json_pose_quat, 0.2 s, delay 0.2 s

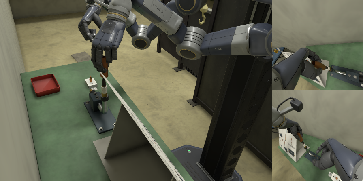R 456 -249 247, -21 68 -70, 95 30 0, 13, tips 15 27 124, 15 66 125, 6 44 74, -10 40 66, -21 39 60. L 507 -67 244, 0 0 -100, -77 -64 0, 16, tips 15 -30 124, 25 -61 126, 6 -61 125, -10 -43 56, -22 -42 51. Base. Camera 720 545 607, -39 -72 -58, -89 45 4
{"right": {"position": [0.456, -0.249, 0.247], "rotation": [0.312, -0.546, -0.742, -0.230], "gripper": 0.013, "thumb": [0.015, 0.027, 0.124], "index": [0.015, 0.066, 0.125], "middle": [0.006, 0.044, 0.074], "ring": [-0.010, 0.040, 0.066], "little": [-0.021, 0.039, 0.060]}, "left": {"position": [0.507, -0.067, 0.244], "rotation": [0.000, 0.904, -0.427, 0.002], "gripper": 0.016, "thumb": [0.015, -0.030, 0.124], "index": [0.025, -0.061, 0.126], "middle": [0.006, -0.061, 0.125], "ring": [-0.010, -0.043, 0.056], "little": [-0.022, -0.042, 0.051]}, "base": [0.000, 0.000, 0.000]}

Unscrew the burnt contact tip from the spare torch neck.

{"right": {"position": [0.459, -0.239, 0.244], "rotation": [0.317, -0.548, -0.738, -0.236], "gripper": 0.012, "thumb": [0.015, 0.028, 0.125], "index": [0.015, 0.067, 0.126], "middle": [0.006, 0.044, 0.073], "ring": [-0.010, 0.040, 0.065]}, "left": {"position": [0.460, -0.009, 0.271], "rotation": [0.000, 0.905, -0.426, 0.001], "gripper": 0.001, "thumb": [0.016, -0.047, 0.119], "index": [0.022, -0.052, 0.123], "middle": [0.006, -0.054, 0.122], "ring": [-0.010, -0.044, 0.056]}}
